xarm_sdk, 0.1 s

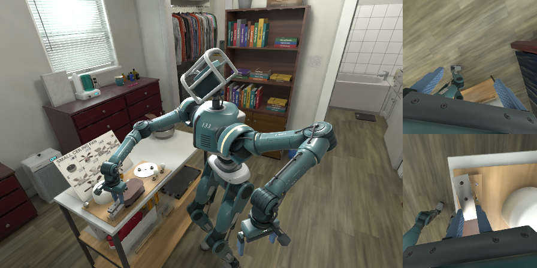R 576 -76 89, 1 -1 -100, 66 -75 1, 26. L 210 528 231, 1 -1 -100, 99 -16 1, 110. Base. Camera 559 822 906, -41 -77 -49, -87 49 -4
right.set_servo_cartesian([575.5, -76.4, 89.3, 179.2, 0.3, 41.1])
right.set_gripper_position(204)
left.set_servo_cartesian([210.0, 528.2, 230.9, 179.5, 0.3, 80.7])
left.set_gripper_position(850)
base.move(0.0, 0.0, 0.0)

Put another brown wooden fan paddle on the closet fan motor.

right.set_servo_cartesian([572.7, -81.0, 120.3, 179.7, 0.2, 40.6])
right.set_gripper_position(0)
left.set_servo_cartesian([210.0, 528.5, 230.7, 179.5, 0.3, 80.7])
